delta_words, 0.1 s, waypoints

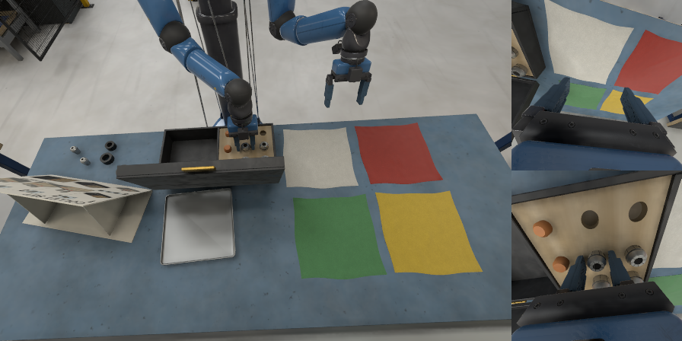R -63 695 460, 1 99 -14, 100 0 8, 42. L 259 564 535, 3 94 -34, 100 0 8, 94. Base. Camera 788, -3 89 46, 100 4 0

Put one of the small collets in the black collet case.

R left 6 up 32 tipaway 0 L left 1 near 1 B500500500
